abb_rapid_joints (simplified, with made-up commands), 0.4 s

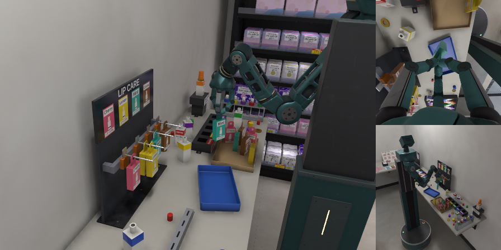R joints -101 24 118 -30 -109 -153, 52 413 275, 1 0 -100, -57 -82 -1, 1, tips 0 -10 152, 7 4 150, -7 4 151. Torso joints 832. Base. Camera -1055 246 708, 88 23 -41, 28 -96 5
MoveAbsJ [-101.2,24.4,118.0,-29.6,-109.2,-152.6], v10, fine, tool0;
g_MoveTo 0.6;
Set_thumb [0.0,-9.9,152.3];
Set_index [6.9,4.0,150.5];
Set_middle [-6.9,4.0,150.5];
Set_torso [831.9];
Set_base [0.0,0.0,0.0];

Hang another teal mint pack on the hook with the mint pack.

MoveAbsJ [-111.5,29.7,106.6,-24.6,-101.9,-153.8], v300, fine, tool0;
g_MoveTo 0.0;
Set_thumb [0.0,-0.8,147.4];
Set_index [-0.9,-0.9,145.6];
Set_middle [0.3,-0.4,146.2];
Set_base [-0.2,0.0,0.0];
